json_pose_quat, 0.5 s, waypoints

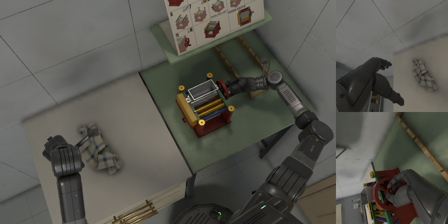R 418 -525 112, 40 92 2, 65 -27 -71, 13, tips 16 32 124, 24 59 126, 7 60 124, -10 43 56, -22 42 51. L 594 151 389, 0 0 -100, -100 0 0, 96, tips 15 12 123, 21 -106 124, 4 -106 125, -13 -107 122, -28 -104 102. Base. Camera 139 126 1329, 30 -29 -91, -74 -67 -3
{"right": {"position": [0.418, -0.525, 0.112], "rotation": [0.589, -0.689, -0.128, -0.401], "gripper": 0.013, "thumb": [0.016, 0.032, 0.124], "index": [0.024, 0.059, 0.126], "middle": [0.007, 0.060, 0.124], "ring": [-0.010, 0.043, 0.056], "little": [-0.022, 0.042, 0.051]}, "left": {"position": [0.594, 0.151, 0.389], "rotation": [0.001, -0.707, 0.707, 0.001], "gripper": 0.096, "thumb": [0.015, 0.012, 0.123], "index": [0.021, -0.106, 0.124], "middle": [0.004, -0.106, 0.125], "ring": [-0.013, -0.107, 0.122], "little": [-0.028, -0.104, 0.102]}, "base": [0.000, 0.000, 0.000]}

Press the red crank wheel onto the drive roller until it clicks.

{"right": {"position": [0.424, -0.505, 0.111], "rotation": [0.590, -0.690, -0.130, -0.399], "gripper": 0.001, "thumb": [0.019, 0.059, 0.113], "index": [0.021, 0.044, 0.120], "middle": [0.005, 0.049, 0.119], "ring": [-0.011, 0.042, 0.056]}, "left": {"position": [0.593, 0.152, 0.389]}, "base": [0.000, 0.000, -0.001]}
